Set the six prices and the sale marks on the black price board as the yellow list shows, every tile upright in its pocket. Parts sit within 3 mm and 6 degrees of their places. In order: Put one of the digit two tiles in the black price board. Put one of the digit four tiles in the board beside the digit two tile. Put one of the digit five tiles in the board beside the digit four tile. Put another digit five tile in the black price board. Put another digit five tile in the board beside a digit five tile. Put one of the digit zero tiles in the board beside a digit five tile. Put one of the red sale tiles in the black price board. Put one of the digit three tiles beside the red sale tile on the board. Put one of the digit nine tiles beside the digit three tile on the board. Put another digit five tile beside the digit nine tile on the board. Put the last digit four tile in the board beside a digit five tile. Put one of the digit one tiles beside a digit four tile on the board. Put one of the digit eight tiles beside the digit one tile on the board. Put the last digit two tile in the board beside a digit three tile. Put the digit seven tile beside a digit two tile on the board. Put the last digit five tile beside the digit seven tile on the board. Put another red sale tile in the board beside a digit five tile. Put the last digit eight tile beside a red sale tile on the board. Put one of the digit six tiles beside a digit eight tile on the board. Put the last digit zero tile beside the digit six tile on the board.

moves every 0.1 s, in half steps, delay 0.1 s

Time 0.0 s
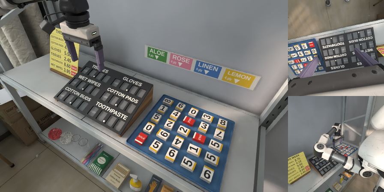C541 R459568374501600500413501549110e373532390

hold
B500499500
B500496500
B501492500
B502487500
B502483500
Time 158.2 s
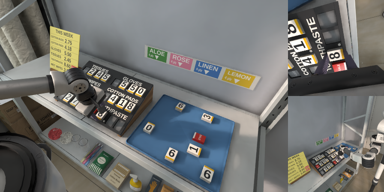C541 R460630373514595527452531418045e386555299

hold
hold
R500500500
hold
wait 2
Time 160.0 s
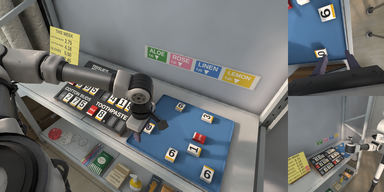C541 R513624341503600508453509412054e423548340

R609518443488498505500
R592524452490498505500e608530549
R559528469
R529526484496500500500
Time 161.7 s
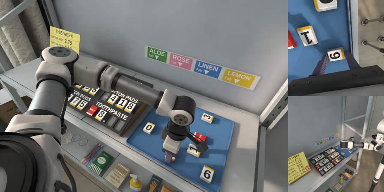C541 R534636332500600500454500411045e448557351

R500502500
hold
R500502500500500500493
hold
R500502500500500500504
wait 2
R498486500
R494470503
R473452512502502500500
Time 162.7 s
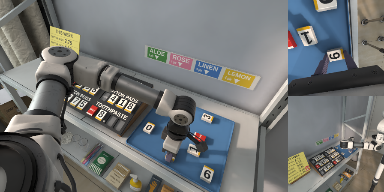C541 R534634332500600500454500411045e447555351

R450444524506502499500
R420450540510500497500
R399464550510500497500
R389476553512502497500
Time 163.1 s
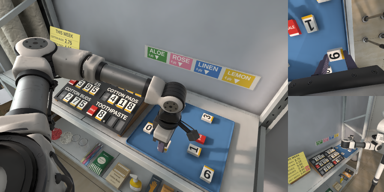C541 R521624338502600506453506412045e428547343

R387484555512502497500e382486418
R387490555514502497500e389496410
R387494557514502497500
R389498557514502497500
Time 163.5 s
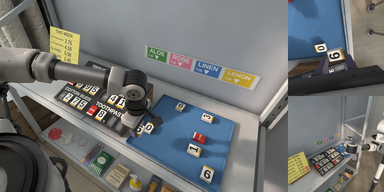C541 R496621350505599515452516414045e404546324

R391504555512500499500
R403510550510500499500
R424516544510502499500
R453522530
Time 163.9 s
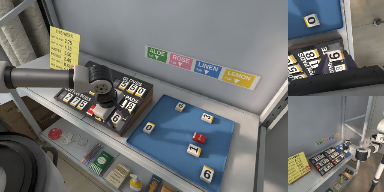C541 R475622362507597524452524416045e391547307

R479522516
R496514506
R500504502
hold
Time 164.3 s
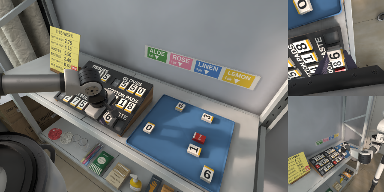C541 R470625365507596526451526417045e390549306

hold
R502508502502500498500
R504516504
R504516504
R505512506
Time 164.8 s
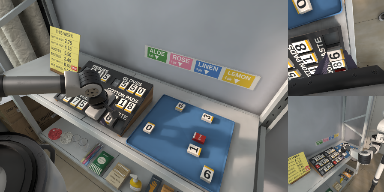C541 R471628365507596526451527417045e390551307

R506508504
R506506502500502498500
R504508502501502492500
R502510502501504486510
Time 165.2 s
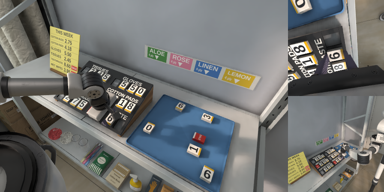C541 R471629366508596526451527417045e390552307

R500506502503504488509
R500502500502502494500
R500500500500500498500
hold
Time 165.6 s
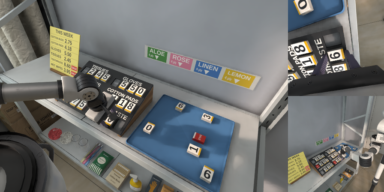C541 R472630367515595528451532419055e388555304

R500500500
hold
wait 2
R498484496
R501466490
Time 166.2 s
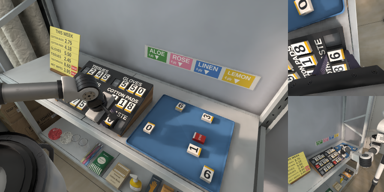C541 R471629366516595527452531418054e388554303

R519452486494500503500
R548448484490500505500
R585462489483498509500
R613482491479498512500
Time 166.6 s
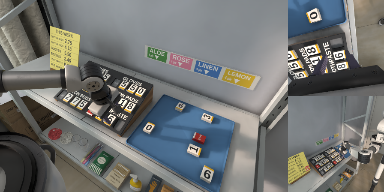C541 R481620363512597520451524416054e394547313

R629502497477498514500e619494638
R627518499477498514500
R608536499479498510500
R582548499485500507500
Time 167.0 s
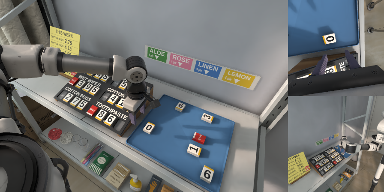C541 R507623362502600504451504413054e420548338

R546546500492500503500
R518536502498500502500
R504520500
hold
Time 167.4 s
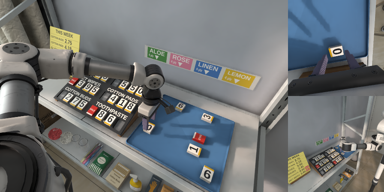C541 R513631362500600500451500413054e428552344

R500500500
hold
R498502500
R498512500
R498522498
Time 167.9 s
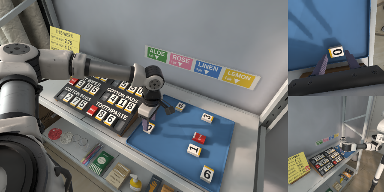C541 R513632362500600500451500413054e428552343

R500524498
R500520500500500500486
R500512500
R500506500
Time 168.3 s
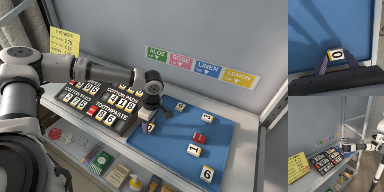C541 R513636362500600500451500413054e428555344

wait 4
R500500500500500500493
hold
R500500500500500500504
hold
R500492500
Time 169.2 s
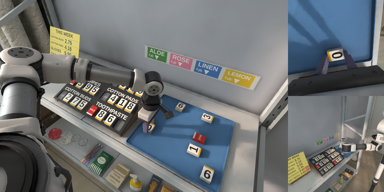C541 R513636362500600500451500413045e428555344

R500474500
R494454499500488498500
R486436499502466496500
R478436496502442496500
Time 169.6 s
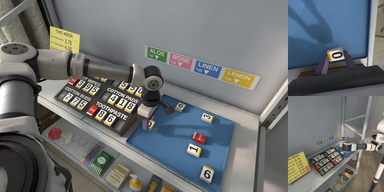C541 R512627362501600501461501408045e425550342

R472452496502424494500
R468470495503416492500
R466480495503414492500e456490468
R466486495501412492500
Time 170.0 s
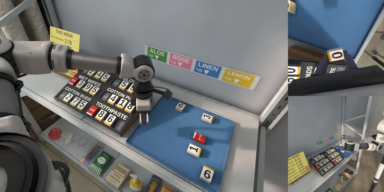C541 R505619361505600505519504402045e417545336

R466492495501410490500
R466494495501410488500
R466496495499412488500
R466500495497412486500
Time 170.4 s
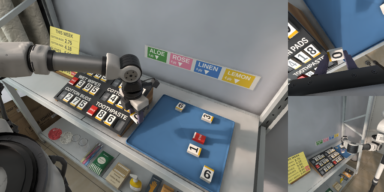C541 R498618360509599509575499434045e409543328

R468502495497412486500
R468504495495412486500
R468504497495414486500
R466506497493414483500
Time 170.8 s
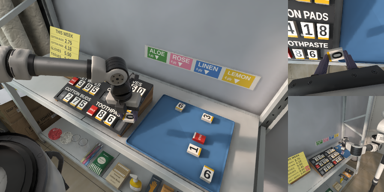C541 R491618359513598513599488493045e401543320

R468506495494414481500
R468508495494414481500e467520459
R468512495492414481500
R472516498492420481500
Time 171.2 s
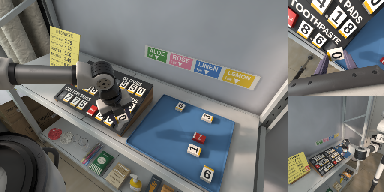C541 R484620359517597517581476553045e394547311

R476518498491430483500
R482520500493448487500
R492522503495468492500
R498518504498484496500
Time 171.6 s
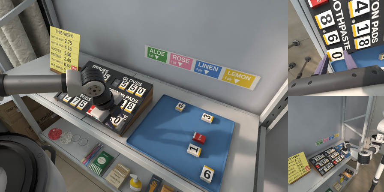C541 R480625359520596519551473581045e390552307

hold
hold
hold
R504510502
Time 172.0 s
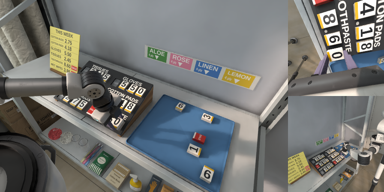C541 R480626359520596520549473583045e390552307

R506518504498500500500
R505518506
R501512506
R499508506502498500500
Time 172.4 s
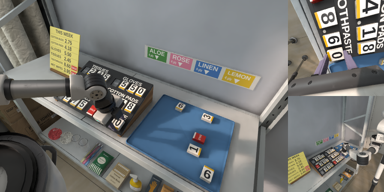C541 R481629360520596519549473583045e391554309

R499506506504498500500
R502508504508498503500
R502510502512496505510
R502506500510496505509
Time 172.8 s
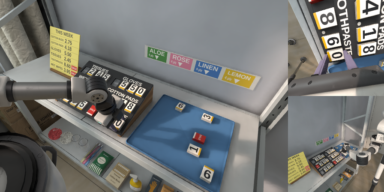C541 R482631361518595525548470582045e391555310

R500504500506498502500
hold
hold
hold
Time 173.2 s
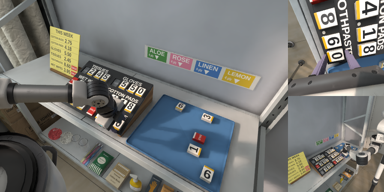C541 R482631361516595528548468582054e391555310

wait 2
R498482496
R495460490500500500530
R491424485
R489396483500500500540
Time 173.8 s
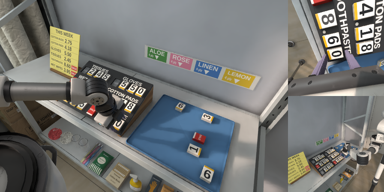C541 R481625359516595528548468582054e390550307

R489384483498500500540
R491390485498500500540
R495416492500500500533
R498448496
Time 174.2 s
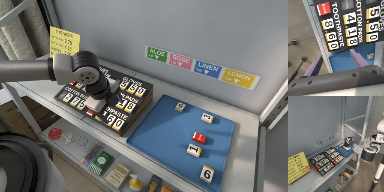C541 R479602356516595527547468582098e389539299

R502482502
R503504506
R501510506
hold
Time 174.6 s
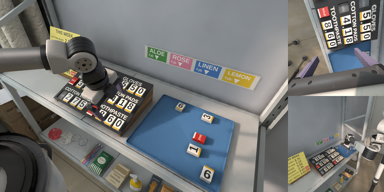C541 R479598356516595527547468582109e389538299

hold
hold
hold
hold
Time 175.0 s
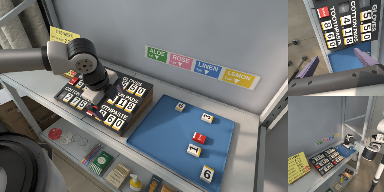C541 R479599357516595527547468582109e389538299

hold
hold
hold
hold
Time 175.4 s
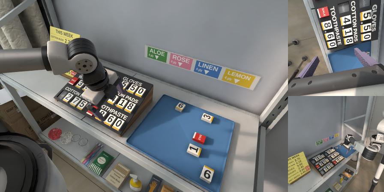C541 R479599357516595527547468582109e389538299

done
